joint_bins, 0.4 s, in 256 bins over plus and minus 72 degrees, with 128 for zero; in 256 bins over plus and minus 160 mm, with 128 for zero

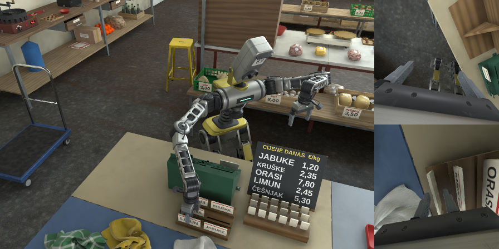R joints 95 58 -120 51 -74 67 128, 500 -549 58, 5 -7 -100, -68 73 -9, 32. L joints 114 51 -86 115 114 -103 68, 358 188 297, 0 0 -100, 0 -100 0, 110. Torso joints 376. Base. Camera 1273 -933 1235, -73 35 -59, 44 90 0

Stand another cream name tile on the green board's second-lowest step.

127 128 128 127 128 128 128 0 128 128 128 128 128 128 128 255 128 128 128 128
